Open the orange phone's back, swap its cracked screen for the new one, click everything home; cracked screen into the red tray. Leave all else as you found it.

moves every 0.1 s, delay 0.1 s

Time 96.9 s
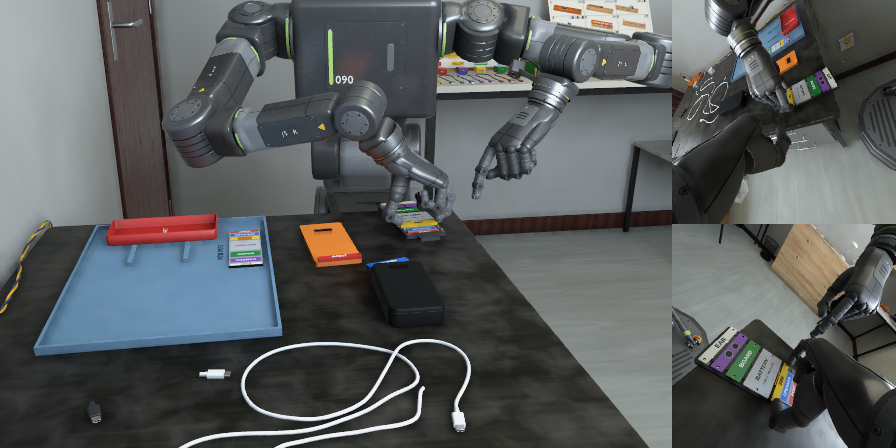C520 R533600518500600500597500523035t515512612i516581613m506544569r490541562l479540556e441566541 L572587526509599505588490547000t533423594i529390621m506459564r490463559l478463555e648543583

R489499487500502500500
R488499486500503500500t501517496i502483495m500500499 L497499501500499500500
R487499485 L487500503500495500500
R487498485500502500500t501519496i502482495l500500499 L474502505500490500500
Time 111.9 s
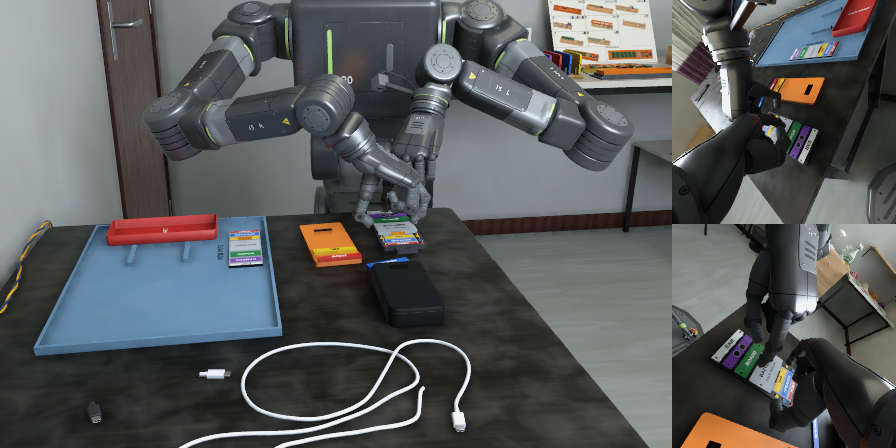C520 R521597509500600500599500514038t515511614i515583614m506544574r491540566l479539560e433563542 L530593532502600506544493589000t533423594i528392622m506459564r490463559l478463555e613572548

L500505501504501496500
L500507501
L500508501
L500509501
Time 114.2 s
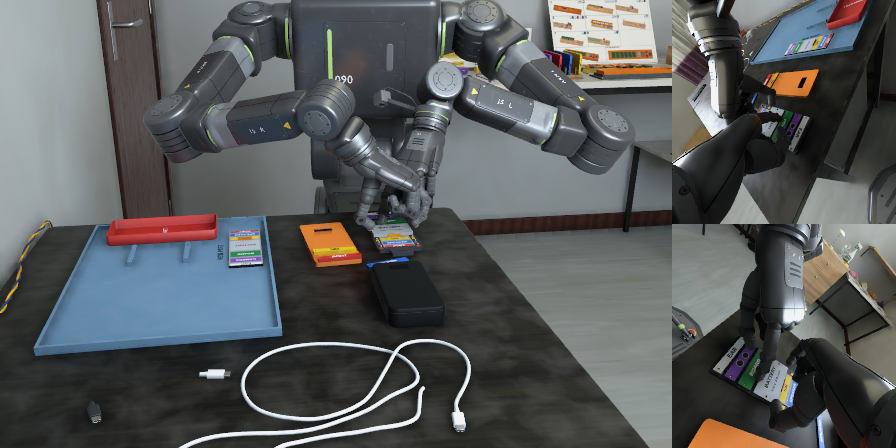C520 R522599510500600500599499513038t515511614i515583614m506544574r491540566l479539560e433565542 L530600533500600503545497589000t533423594i530379616m506459564r490463559l478463555e616575553

R499506500 Li497533510
Li497534510
R500503500t500506499i501494499r499500499 Li497535510
R500503500m500500498l500500499 Li496537510
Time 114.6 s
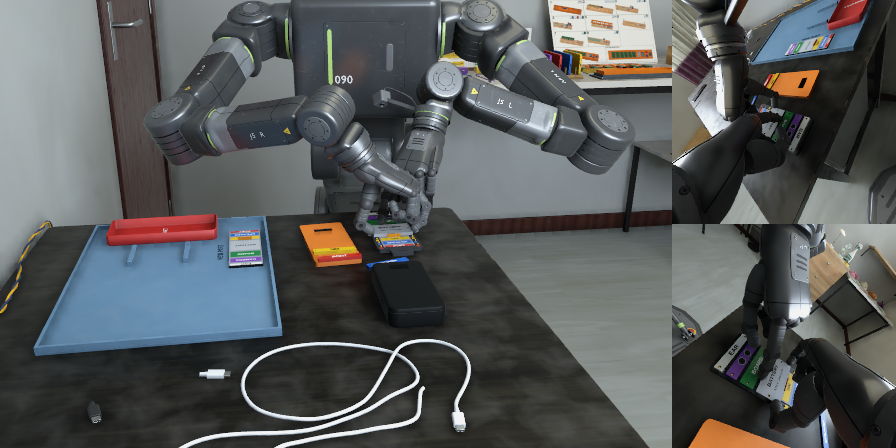C520 R522601510501600500599499513037t515511613i515582614m506544574r490540566l479539560e433566543 L530600533500600503545497589000t533423594i530381617m506459564r490463559l478463555e616575553

R500504500r500500498l500500498 Li496538510
R500506500m500500498 Li496539510
R500507500i500496500
Rr500500499
R499507500 L504517506i497536509
R499505500
R499503500
R499501500 Li496536509
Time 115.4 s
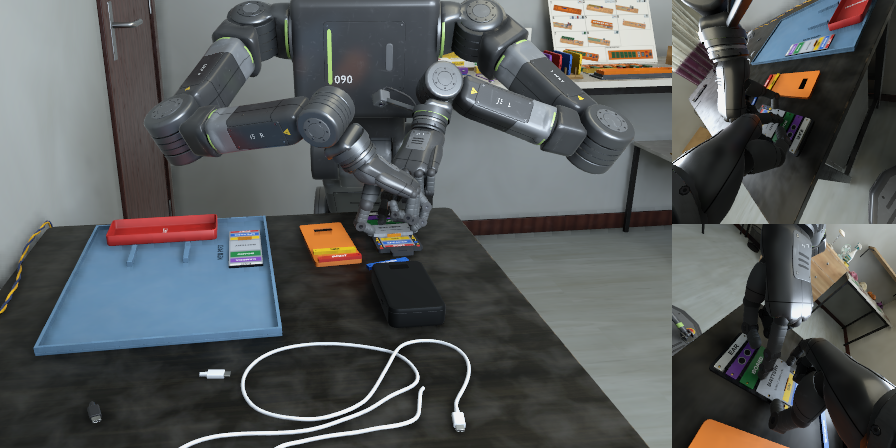C520 R522601510501600500599499513037t515511612i515582613m506544572r490540564l478539558e433566543 L530599533500600503545497589000t533423594i530382618m506459564r490463559l478463555e616575553

R499500500
R500499500
R500498500t500505499i500495499m500500499
Rt500505499i500494499
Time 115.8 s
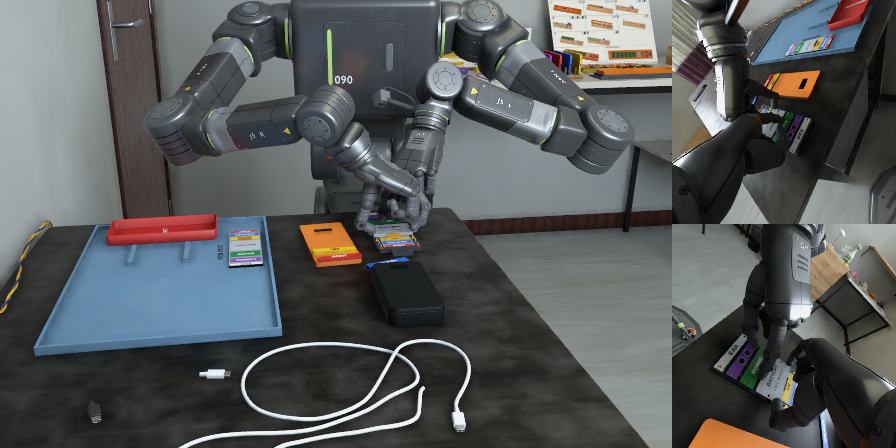C520 R522601510501600500599499514035t515512613i515581614m506544572r490540564l478539558e433566543 L530599533500600503545497589000t533423594i530382618m506459564r490463559l478463555e616575553

R500498500t500506499i501493499r500500499l501501499
Rt500507499i501493498m500500499
Rt500508499i501492498
hold
Rt500510499i501490498r500501499
hold
Rt500511498i501488497m500500499l500500499
Rt500512498
Rt501513498i502487497
hold
Rt501515497i502485496m500500499r500500499
Li495536509
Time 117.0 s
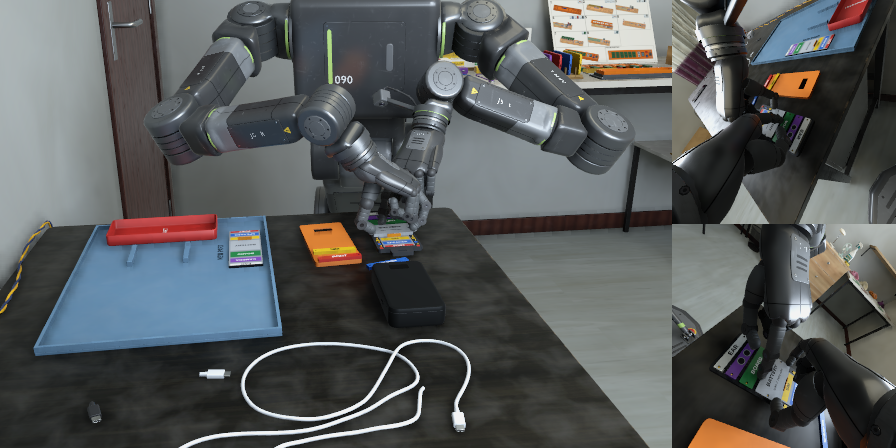C520 R522601510500600500599500513035t516513613i516581614m506544569r490541561l479540556e433565543 L530599533500600503545497589000t533423594i530382618m506459564r490463559l478463555e616575553

Rt500516496i501483495l500500499
hold
Rt501518496i502482495m500500499
hold
Rt501519495i503480494r499500499
hold
Rt501521495i503479493
hold
Rt501522495i503477493m500500499r500501499l500501499
R500498500t501523494i503477492
hold
R500497500t501525493i503475491
Li496536509
Rt502526493i504474491m500500499r500500499l501500499
R500496500
Rt502528492i504472490
R500496501
Rt502529491i504471489
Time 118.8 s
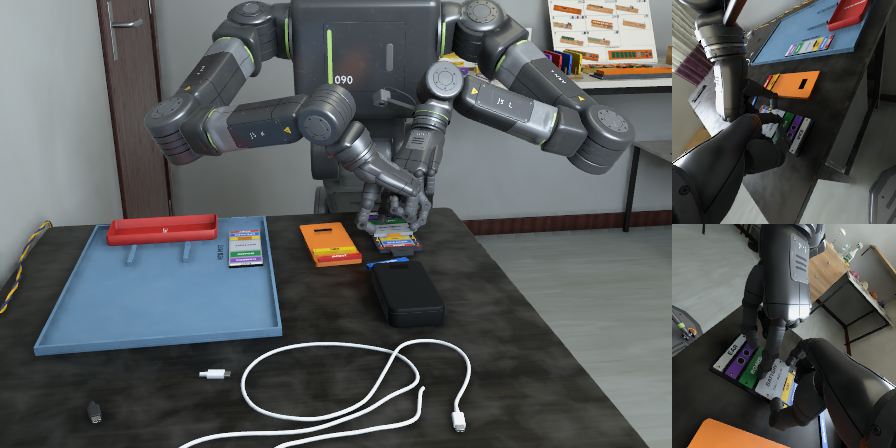C520 R522600510500600500599500514035t516513613i516581614m506544566r490542559l479541553e433565543 L530599533500600503545497589000t533423594i530382618m506459564r490463559l478463555e616575553

R500495500
Rt502531489i504470487m500501499r500501499
R500495501
Rt502532489i504469486l500500499
hold
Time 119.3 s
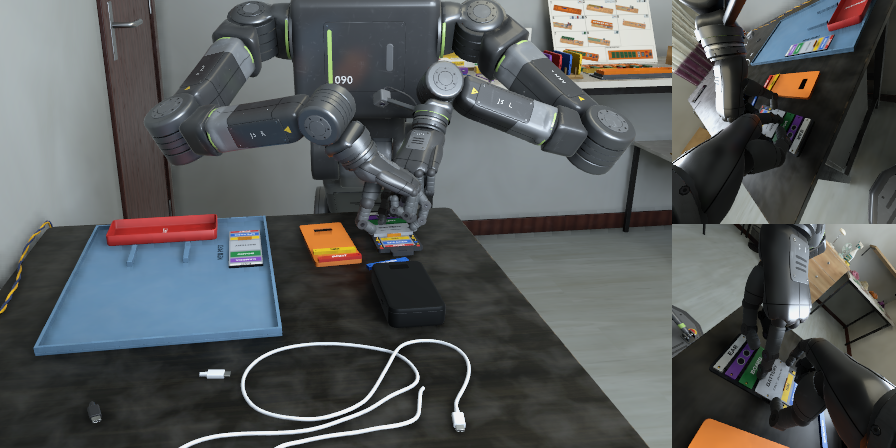C520 R522600510500600500599500514035t515513614i515581614m506545565r490542558l479541553e434565543 L530599533500600503545497589000t533423594i530382618m506459564r490463559l478463555e616575553

Rt503533487i506467485m500500499r500500499
R500495500
Rt502534486i504466484
Rt501534486i502465483 Li496536508
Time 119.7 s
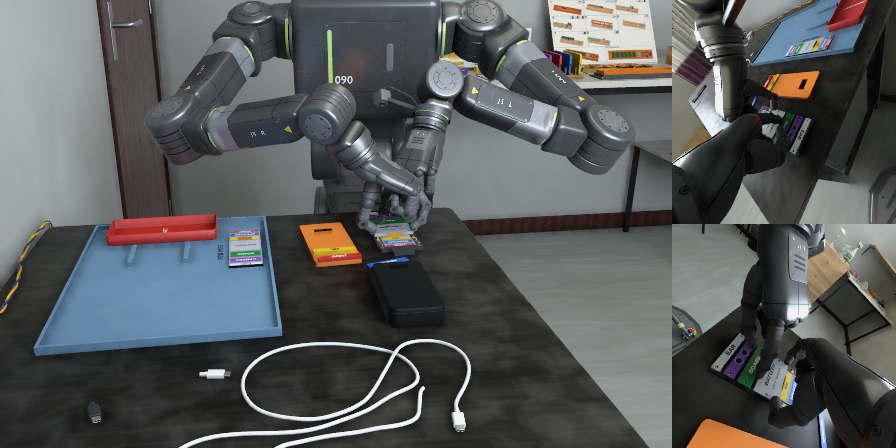C520 R522600510500600500599500513034t518514614i519581615m506545564r490542557l478541552e434565542 L530599533500600503545497589000t533423594i530383619m506459564r490463559l478463555e616575553

Rt503536485
Ri507464483
Ri503463481m500500499r500501499l500501499 Li496536507
Rt501537484
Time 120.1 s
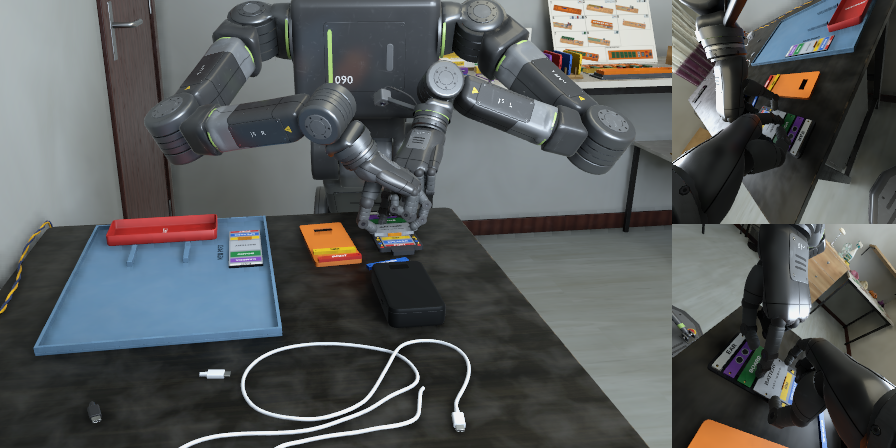C520 R522600510500600500599500513034t517514614i517582615m506545564r490542557l478541552e434565543 L530599533500600503545498589000t533423594i530385619m506459564r490463559l478463555e616575553

Rt503537483i506462480
Li495536507
R499494499
hold
hold
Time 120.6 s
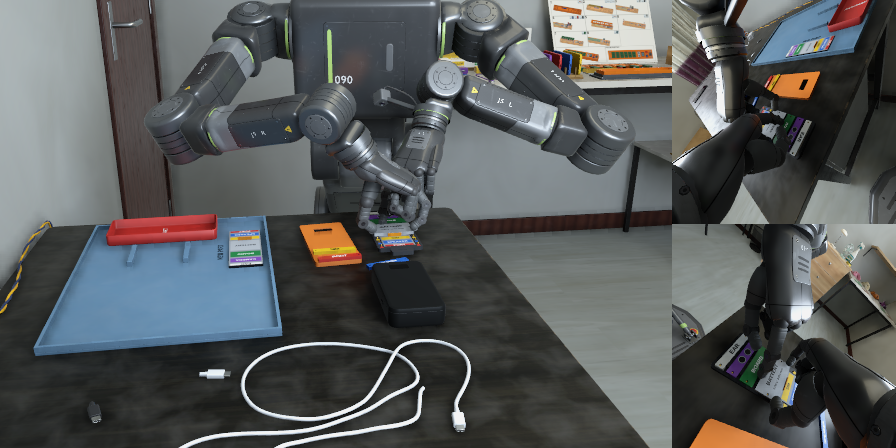C520 R522600510500600500599500515034t516515614i514582614m506545563r490543556l478542551e434565543 L529599533500600503545498589000t533423594i529385619m506459564r490463559l478463555e616575553

R500493498
hold
hold
hold
R500492498 Li496536507
hold
Rt504538482m500500499
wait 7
R501491499 Li495536507
hold
hold
hold
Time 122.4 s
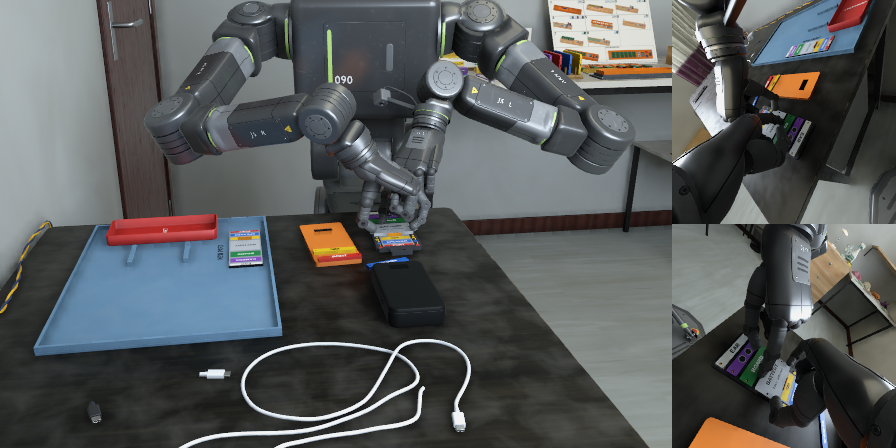C520 R522600510500600501599500515034t517515614i514582614m506545562r490543556l478542551e434565542 L529599533500600503546498589000t533423594i529385619m506459564r490463559l478463555e616575553

R500490499
hold
hold
R501490499
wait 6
R501489499
hold
hold
R501489499
hold
R501488499 Li496536507
hold
hold
hold
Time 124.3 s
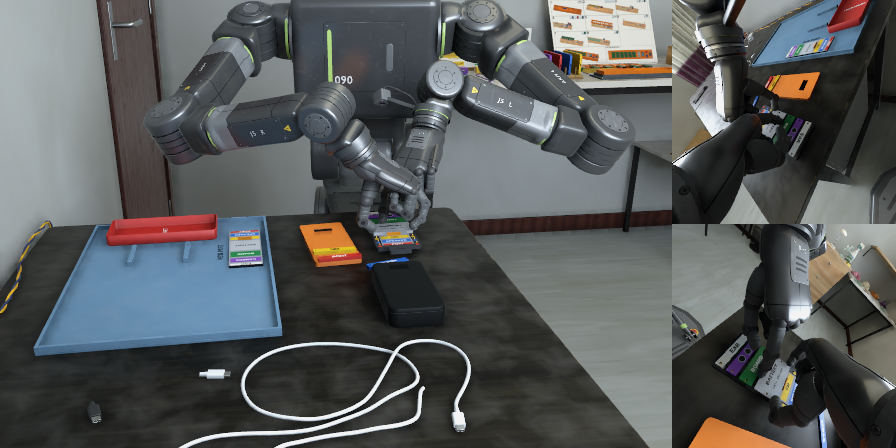C520 R522600510500600501599500514034t518515615i514582614m506545562r490543556l478542551e433565542 L529599533500600502546498589000t533423594i529385619m506459564r490463559l478463555e616575553

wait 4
R501488499
hold
Rt502535483i507468483 Li497536506
R498502501t497475504i496525506m500499509r500498507l501498506
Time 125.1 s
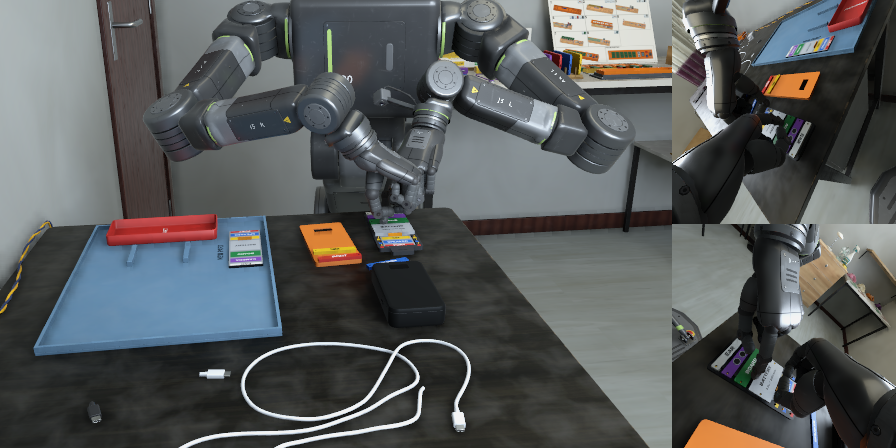C520 R522596510501600500599499514000t519542603i520553601m506545562r490543556l478542551e434564542 L530599533500600502545498589000t533423594i529386620m506459564r490463559l478463555e616574553

hold
R499501500t498477503
Rm500500505
Rr500500502l500500502 L500500500500500500500
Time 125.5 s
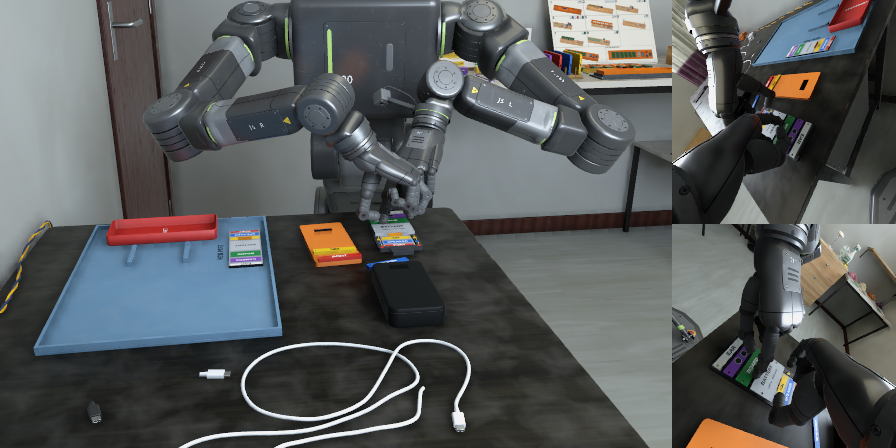C520 R522597510501600500599499514028t516518607i516577607m506544571r490541563l479540557e433564542 L529599533500600502545498589000t533423594i529387620m506459564r490463559l478463555e616575553

hold
Rr500500502 Li497528503
Rr500499501l500499501 Li498515500
Rr500499501 L501505503i498511500
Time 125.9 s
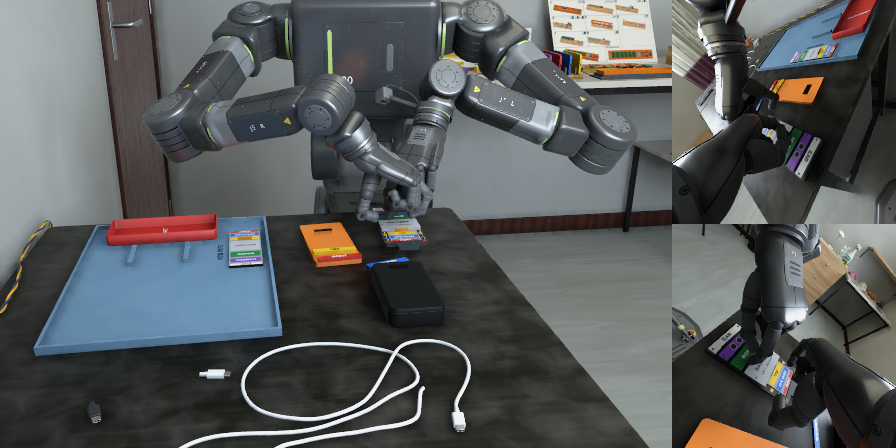C520 R522597510501600500599499514029t516516607i516578607m506543574r490541565l478540559e433564542 L529597532497600499545503589000t533423594i527413626m506459564r490463559l478463555e617575554

Li499506500
Rt499499500i500501500 Li499503500
Rt498494506i499505507 L502502503i499500500
R499500501t499495506i499505507 L501496503i499498500
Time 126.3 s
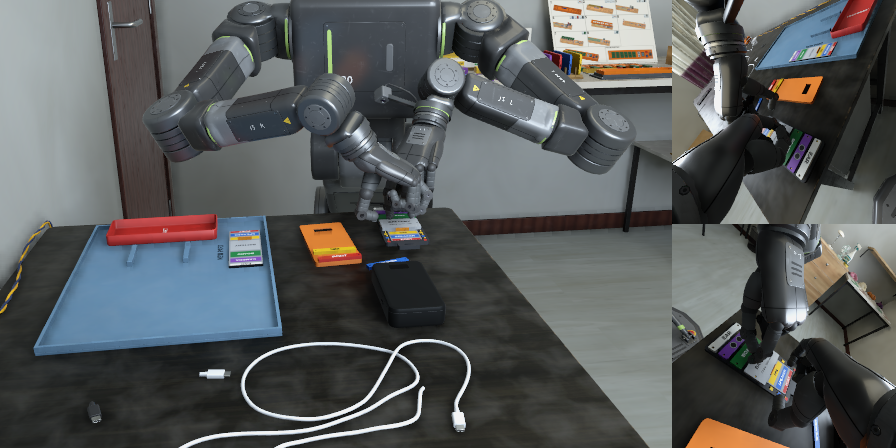C520 R522597510501600500599499514030t516516607i516578608m506543574r490540566l478539559e433564542 L529597532498600500545501589000t533423595i527414626m506459564r490463559l478463555e617574553

R499500502 L501490502i499497500
Rt500499502 L500484501i501491499
L500488502503500497500i502486498
L501497504506500495500i502488498
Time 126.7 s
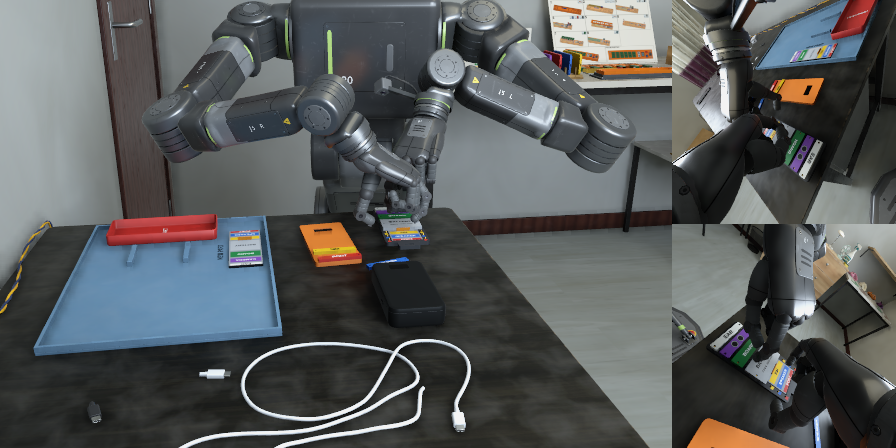C520 R522597510501600500599499514038t515511613i515583614m506543574r490540566l478539559e433564542 L530593532499600502545498589000t533423594i526406625m506459564r490463559l478463555e615573551

L502503504508501494500i502488497
L502504504507501495500i501491497
L501505502504500496500
L500506502
